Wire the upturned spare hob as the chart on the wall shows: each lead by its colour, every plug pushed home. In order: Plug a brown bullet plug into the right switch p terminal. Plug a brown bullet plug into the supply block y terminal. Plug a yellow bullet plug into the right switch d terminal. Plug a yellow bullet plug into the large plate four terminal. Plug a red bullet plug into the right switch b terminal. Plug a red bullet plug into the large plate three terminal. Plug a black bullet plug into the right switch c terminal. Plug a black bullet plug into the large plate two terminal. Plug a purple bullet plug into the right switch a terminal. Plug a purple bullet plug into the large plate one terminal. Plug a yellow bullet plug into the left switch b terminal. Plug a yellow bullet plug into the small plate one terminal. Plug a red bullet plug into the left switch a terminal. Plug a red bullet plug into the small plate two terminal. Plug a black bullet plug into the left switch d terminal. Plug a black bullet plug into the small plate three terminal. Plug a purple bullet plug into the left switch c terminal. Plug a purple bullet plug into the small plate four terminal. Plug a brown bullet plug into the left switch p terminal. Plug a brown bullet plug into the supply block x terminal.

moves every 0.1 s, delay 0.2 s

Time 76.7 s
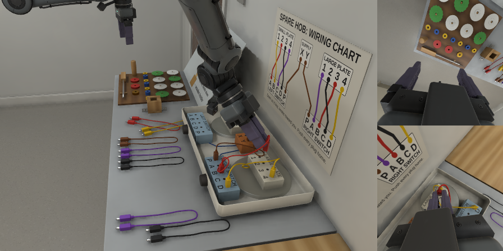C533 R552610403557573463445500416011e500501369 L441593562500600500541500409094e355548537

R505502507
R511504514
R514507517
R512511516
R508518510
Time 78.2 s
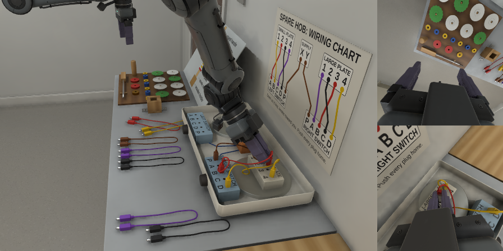C533 R557624406557572462445499416011e504511378 L441593562500600500540500409094e355548537

R500502500
R500503500
R500504500
R500505500
R500505500
R500505500
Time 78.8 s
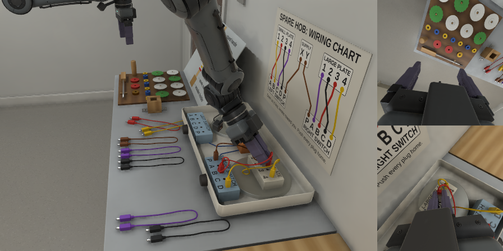C533 R557625406557572462445499416011e504512378 L441593562500600500540500409094e355548537

R500506500
R500507500
R500508500
R500509500
R500508500
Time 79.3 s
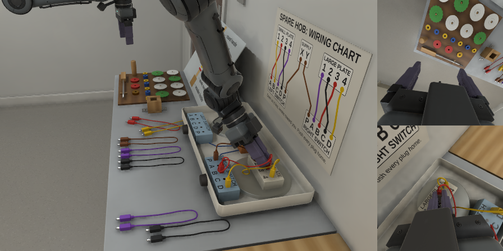C533 R557627406558572461445499416011e504514379 L441593562500600500540500409094e355548537

hold
hold
R500503500
R500501500501500501510
R500501500501500501506
hold
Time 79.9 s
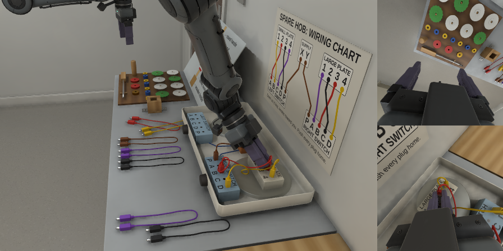C533 R557628406558572461445499417011e504514380 L441593562500600500540500409094e355548537

hold
hold
hold
hold
hold
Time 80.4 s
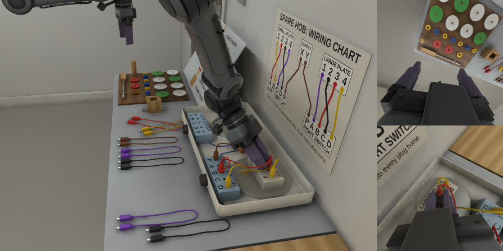C533 R557628406557573462445500416017e504514380 L441593562500600500540500409094e355548537

R494490504
R488480508
R485471511502498503500
R483464513505495508500e492473478
R482456511509491515500e490462476
R480454506512488522500
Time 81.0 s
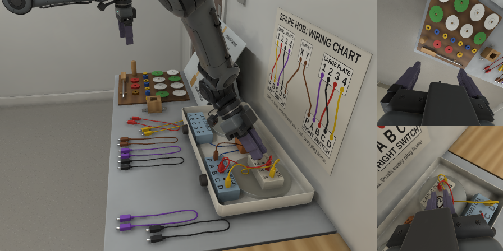C533 R553620409556574464446500416017e502510375 L441593562500600500540500409094e355548537

R470465490512487526500
R459481475511486528500
R453495466509486528500
R452503462508486528500
R452507461507486529500
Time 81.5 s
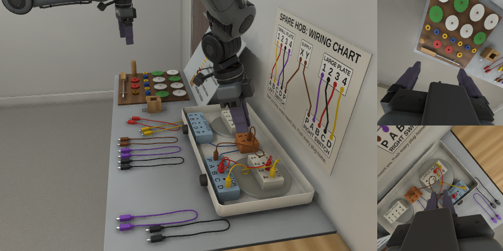C533 R537601407527596490466500406017e492486361 L441593562500600500540500409094e355548537

R452508459506486530500
R454513460504486530500
R456520461502486529500
R462530467501486529500
R467538471499486529500
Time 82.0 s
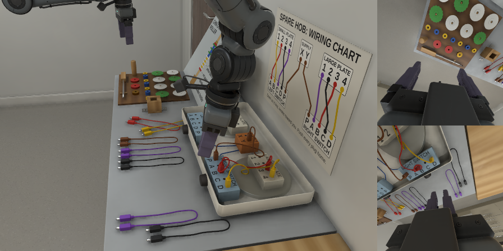C533 R512605385474597501493499400017e489482358 L441593562500600500540500409094e355548537

R474539479497488526500e533563544
R479536484497489522500e532558553
R487531487497492514500e523544547
R491527489498496506500e511532533
R494522490e503523520
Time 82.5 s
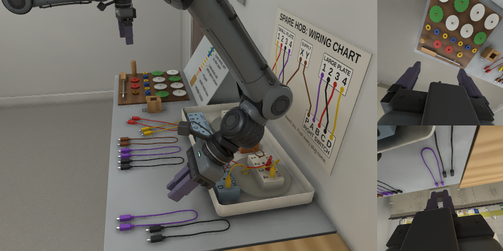C533 R495623371432573489517501401017e504511377 L441593562500600500540500409094e354548537

R495517493
R497509497
R499503499
hold
hold
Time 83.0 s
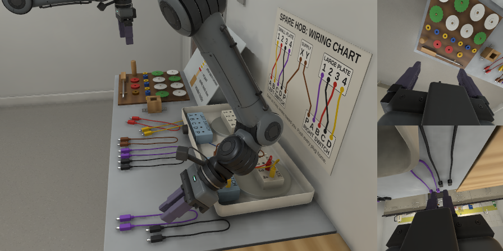C533 R491634367429569486520500402017e506522388 L441593562500600500540500409094e354548537

R495505498500500501500
R491511496
R489513496
R491512496
R494511498
